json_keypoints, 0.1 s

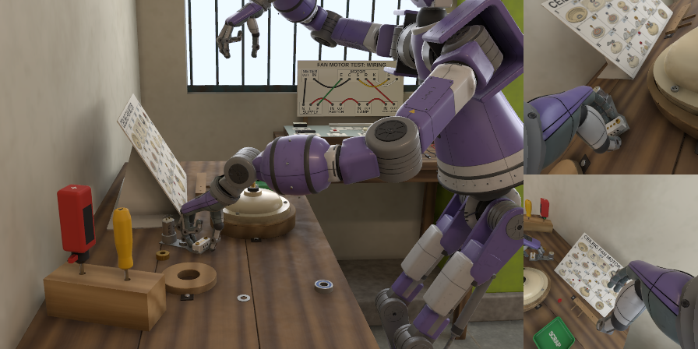R 522 -232 393, 0 0 -100, 97 26 0, 62, tips 15 8 125, 24 86 126, 6 85 125, -10 40 66. L 622 206 19, 5 -2 -100, -86 50 -5, 35, tips 14 -22 124, 23 -73 125, 6 -70 125, -10 -40 61. Base. Camera 575 1310 509, -7 -95 -29, -100 7 1
{"right": {"points": [521.3, -232.1, 512.8, 481.9, -242.6, 392.7, 561.1, -221.4, 392.8], "thumb": [15.0, 8.3, 124.5], "index": [24.0, 85.7, 125.8], "middle": [6.4, 84.9, 124.8], "ring": [-10.0, 40.4, 65.7]}, "left": {"points": [616.9, 209.1, 139.0, 598.8, 220.0, 17.8, 646.0, 192.7, 20.6], "thumb": [14.4, -21.6, 124.0], "index": [23.2, -72.7, 125.1], "middle": [5.9, -69.7, 125.3], "ring": [-9.8, -40.0, 61.0]}, "base": [0.0, 0.0, 0.000]}

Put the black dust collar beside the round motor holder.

{"right": {"points": [521.3, -232.3, 512.8, 481.8, -242.8, 392.7, 561.3, -221.6, 392.9], "thumb": [15.0, 8.4, 124.6], "index": [24.1, 85.9, 124.9], "middle": [6.4, 85.1, 124.9], "ring": [-10.0, 40.6, 64.9]}, "left": {"points": [616.9, 209.1, 148.0, 599.7, 219.4, 26.8, 645.1, 193.2, 29.5], "thumb": [15.4, -23.3, 124.0], "index": [23.4, -71.0, 125.3], "middle": [5.8, -69.6, 125.3], "ring": [-9.8, -40.4, 64.8]}, "base": [0.0, 0.1, 0.000]}
